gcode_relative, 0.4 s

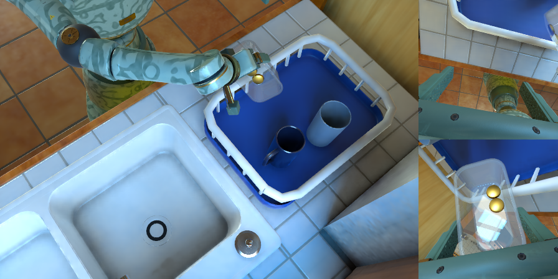R 600 88 1097, -10 72 -69, -36 -67 -65, 90. L 501 273 1170, 0 0 -100, 0 -100 0, 110. Camera 930 -351 1889, -27 29 -92, 61 79 6

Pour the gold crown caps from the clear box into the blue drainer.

T1 G91 G1 X18.8 Y6.9 Z-16.7 A4.2 B9.4 C-10.9 S85.3
